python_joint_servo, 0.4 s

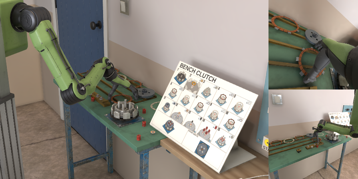R joints -6 30 109 -81 59, 435 -375 17, 1 1 -100, 66 -75 0, 96, tips 15 -21 118, 21 115 119, 4 115 120, -12 116 117. Torso joints 714. Base. Camera -1143 -1262 844, 82 42 -40, 46 -89 1
arm.servo_j([-0.098, 0.532, 1.909, -1.406, 1.025])
arm.gripper.move(0.096)
arm.move_thumb(0.015, -0.021, 0.118)
arm.move_index(0.021, 0.115, 0.119)
arm.move_middle(0.004, 0.115, 0.120)
arm.move_ring(-0.012, 0.116, 0.117)
torso.move(0.714)
base.move(0.000, 0.000, 0.000)

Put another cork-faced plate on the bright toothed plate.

arm.servo_j([-0.111, 0.529, 1.902, -1.379, 1.013])
arm.move_thumb(0.016, -0.021, 0.118)
arm.move_index(0.021, 0.114, 0.118)
arm.move_ring(-0.012, 0.115, 0.117)
